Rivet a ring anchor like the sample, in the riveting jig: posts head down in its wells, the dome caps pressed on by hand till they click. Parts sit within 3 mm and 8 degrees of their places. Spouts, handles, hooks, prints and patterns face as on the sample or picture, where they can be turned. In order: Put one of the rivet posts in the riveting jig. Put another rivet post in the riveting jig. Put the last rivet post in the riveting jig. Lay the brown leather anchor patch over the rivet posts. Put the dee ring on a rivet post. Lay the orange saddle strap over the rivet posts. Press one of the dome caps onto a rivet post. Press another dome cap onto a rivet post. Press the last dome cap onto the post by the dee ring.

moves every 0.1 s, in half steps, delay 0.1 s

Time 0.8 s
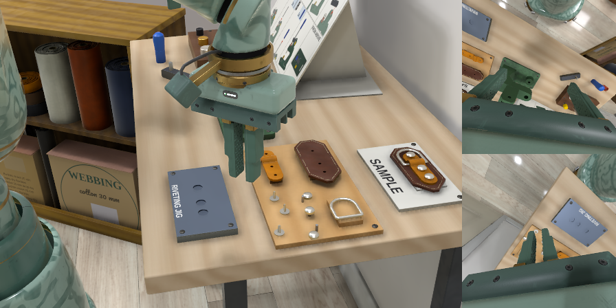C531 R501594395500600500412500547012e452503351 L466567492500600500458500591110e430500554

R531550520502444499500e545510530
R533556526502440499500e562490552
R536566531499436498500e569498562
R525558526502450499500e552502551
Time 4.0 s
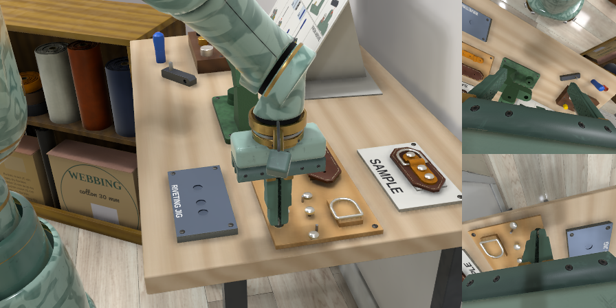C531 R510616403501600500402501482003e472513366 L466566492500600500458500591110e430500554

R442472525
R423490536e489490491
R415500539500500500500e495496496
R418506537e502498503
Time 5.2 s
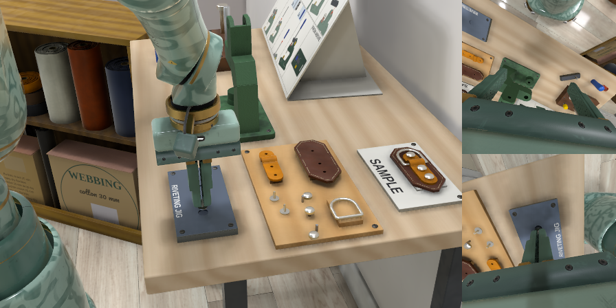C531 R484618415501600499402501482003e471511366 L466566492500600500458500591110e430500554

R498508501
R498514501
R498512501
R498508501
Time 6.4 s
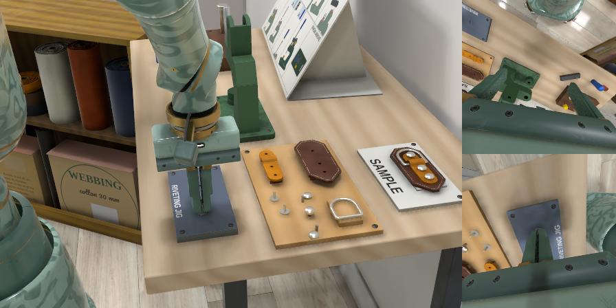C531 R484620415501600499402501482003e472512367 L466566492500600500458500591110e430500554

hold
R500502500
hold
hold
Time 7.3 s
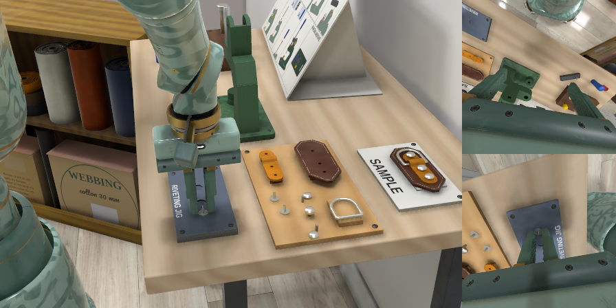C531 R484621415501600499401501483013e473513367 L466566492500600500458500591110e430500554

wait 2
R498484501
R503466501
R522460500
R546464500e496482501
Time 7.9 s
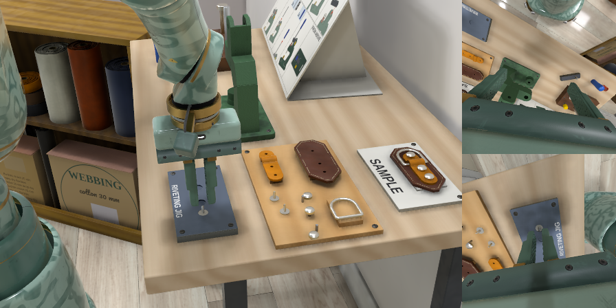C531 R485616415501600499401501483013e471511366 L466566492500600500458500591110e430500554

R575480500e509492513
R594494499
R597504499498500501500
R588508501
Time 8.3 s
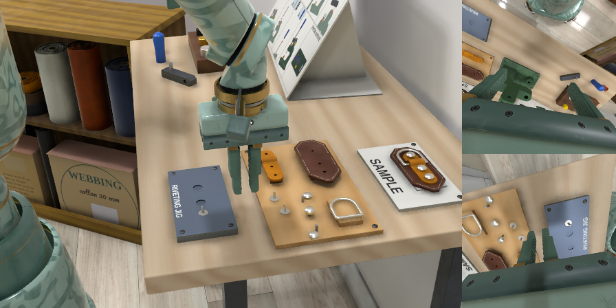C531 R503612415500600499401500483013e473508369 L466566492500600500458500591110e430500554

R558510499
R525510497
hold
R500500500
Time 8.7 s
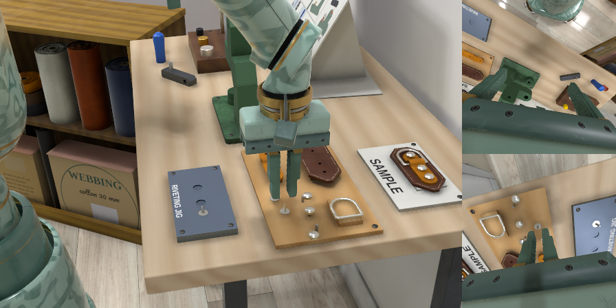C531 R513615414500600499401500483013e478510375 L466566492500600500458500591110e430500554

hold
hold
R498512501
R500524500502500499500
R500526500
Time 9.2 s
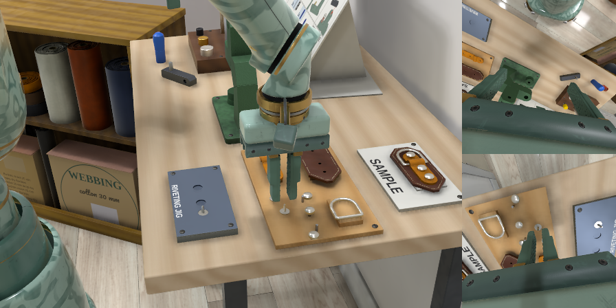C531 R513617415501600499401500483013e478511376 L466566492500600500458500591110e430500554

R500522500
R500512500
hold
hold
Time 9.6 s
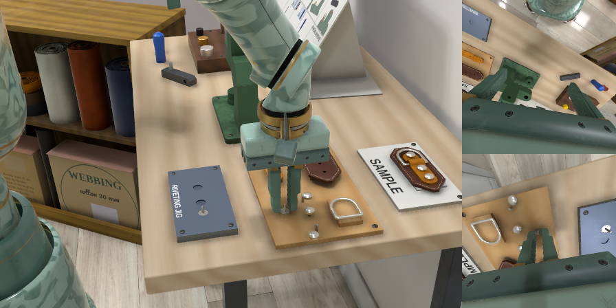C531 R514621415501600500401501483013e480513377 L466566492500600500458500591110e430500554

R497498499500500500487
hold
R500498500
hold
hold
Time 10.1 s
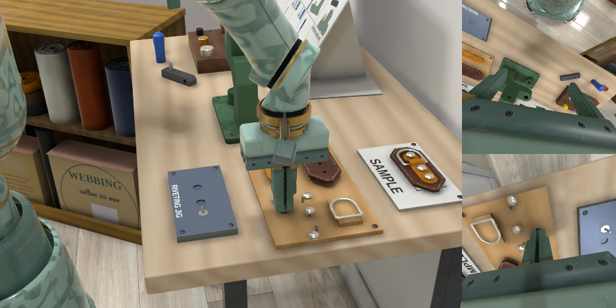C531 R513620415501600500401501483003e479513377 L466566492500600500458500591110e430500554

hold
R498484501
R496466501
R481456504
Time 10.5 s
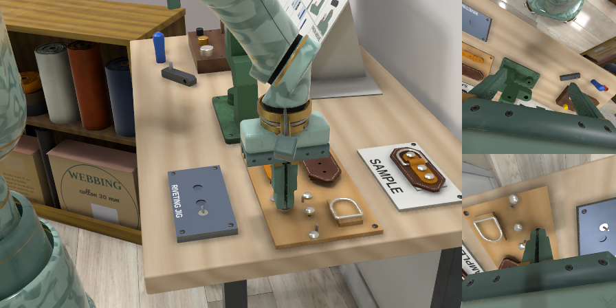C531 R513618415501600500401501483003e479513377 L466566492500600500458500591110e430500554

R461458507
R434474514500498500500
R410490518e483490478
R404498520
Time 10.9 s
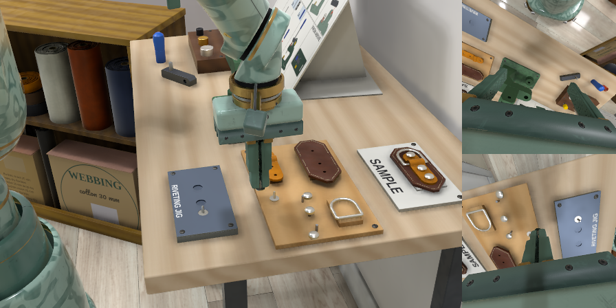C531 R502611417502600500402501482003e475507372 L466566492499600500458500591110e430500554

R409504519
R431516516
R458524509
R479526505
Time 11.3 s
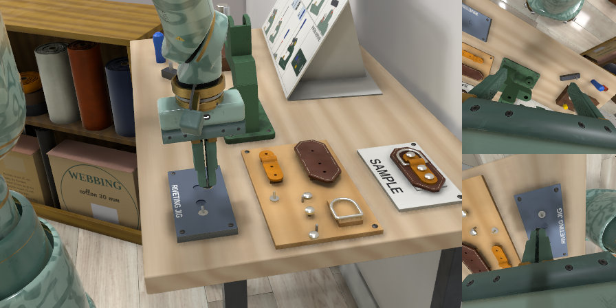C531 R485614421501600499402501482003e474507371 L466566492500600500458500591110e430500554

R489524502
R496514501
hold
hold
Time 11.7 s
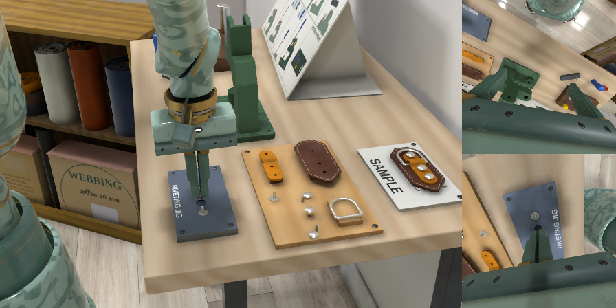C531 R483618421501600500402501482003e476510373 L466566492500600500458500591110e430500554

hold
hold
hold
R502500499
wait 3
R497504499
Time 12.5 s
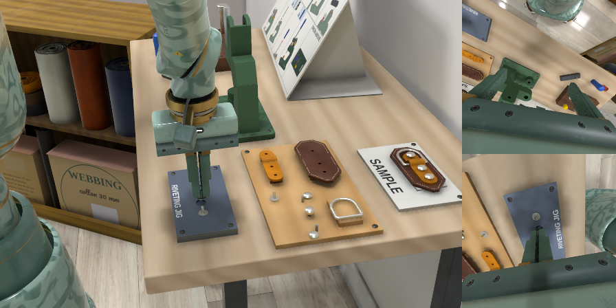C531 R484618421501600499402501482003e476510373 L466566492500600500458500591110e430500554

R497512499
R498514501
R500510500
R500504500
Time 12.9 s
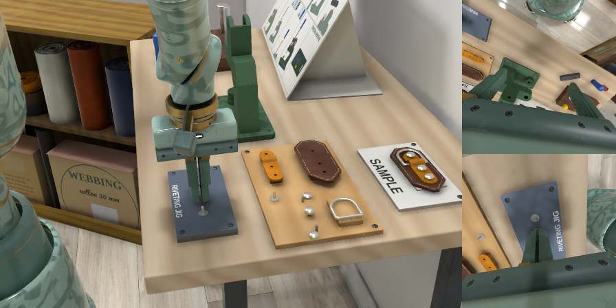C531 R483620421501600499402501482003e477511374 L466566492500600500458500591110e430500554

hold
hold
R500500500500500500510
hold
hold
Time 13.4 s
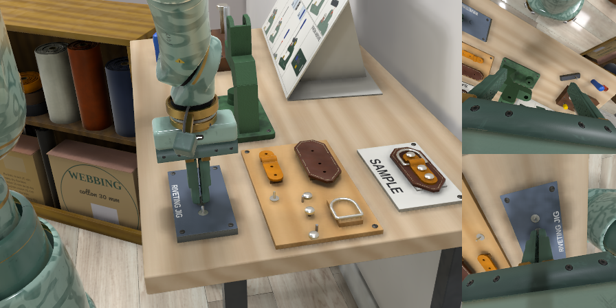C531 R483621421501600499402501482004e477511374 L466566492500600500458500591110e430500554

hold
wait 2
R499484498
R502468499
R518460502
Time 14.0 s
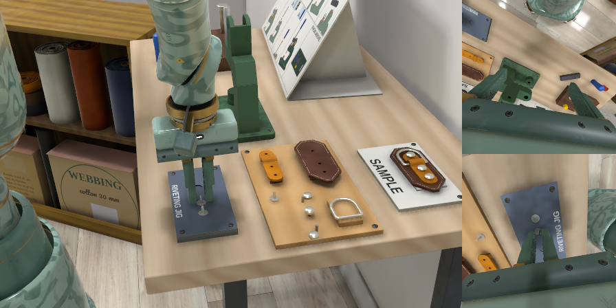C531 R484620421501600499402501482013e477510373 L466566492500600500458500591110e430500554

R541462503e493478500
R568478504e503488512
R588494505e516500528
R592502507e523508533
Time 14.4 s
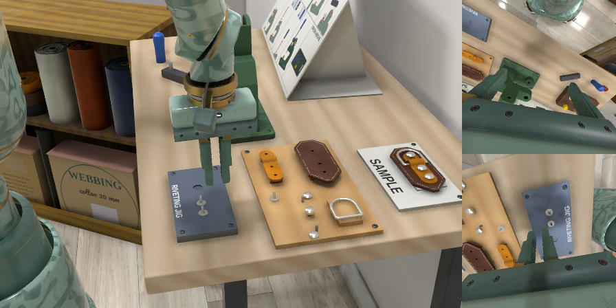C531 R492612421501600500402501482013e475506373 L466567492500600500458500591110e430501554

R583508504500500500500e523518530
R553510503e516518520
R523512501
hold
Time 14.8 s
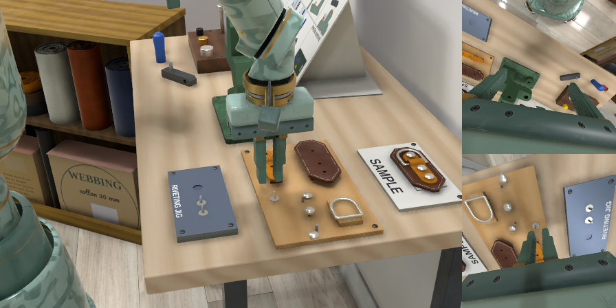C531 R510614422500600500402500482013e480509380 L466566492500600500458500591110e430500554

hold
hold
R500500500
R500502500
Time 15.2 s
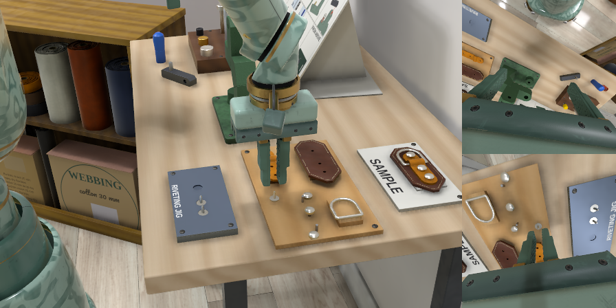C531 R510615422501600500402501482013e480509380 L466566492500600500458500591110e430500554

R500512500
R499522498
R499524498
R498522501
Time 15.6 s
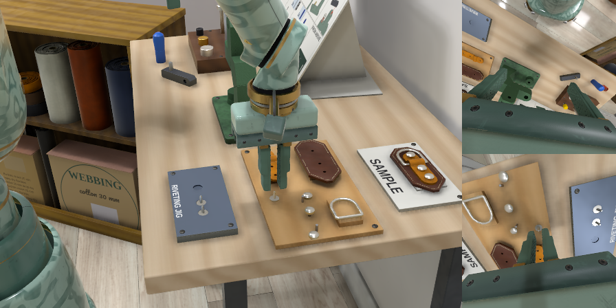C531 R510617422501600500402501482013e481511381 L466566492500600500458500591110e430500554

R498512501
hold
hold
R500498500500500500487
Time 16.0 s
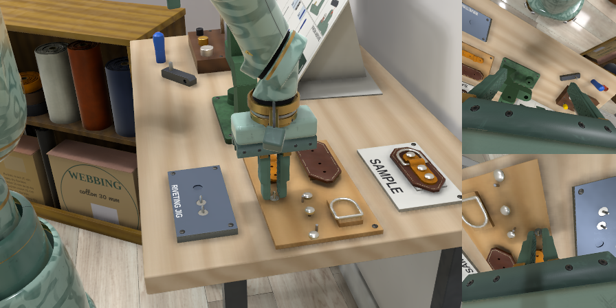C531 R510620423501600500402501482013e482513382 L466566492500600500458500591110e430500554

hold
hold
hold
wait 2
R500484500
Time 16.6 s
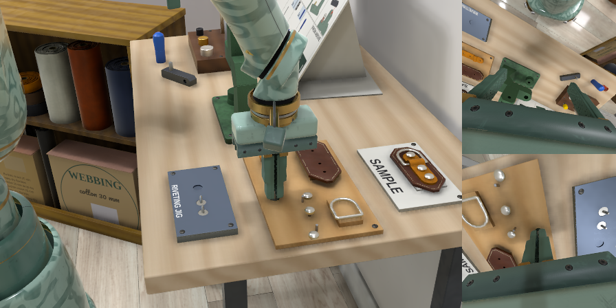C531 R511620423501600500402501482003e482513382 L466566492500600500458500591110e430500554

R496468501
R481458504
R462456509
R436472517
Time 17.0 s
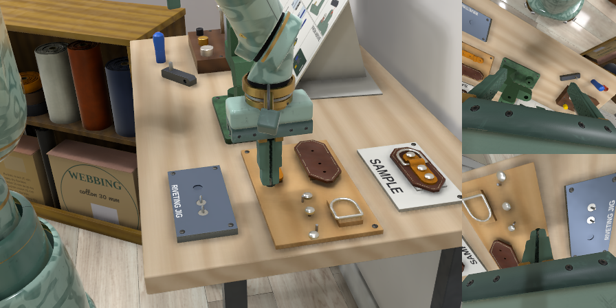C531 R508613423501600500402501483003e480509380 L466566492500600500458500591110e430500554

R415490524500500500500
R409500526
R411506522e504498509
R434514516
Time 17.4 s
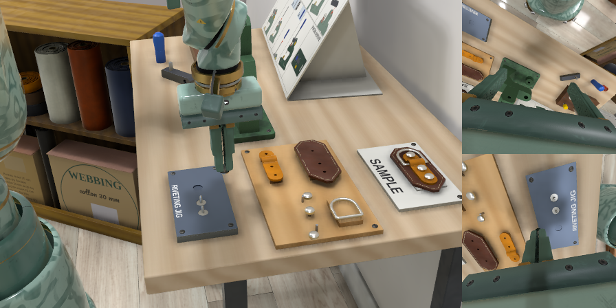C531 R490612428501600500402501483003e479504380 L466566492500600500458500591110e430500554

R459522511
R480526506
R489524502
R496514501
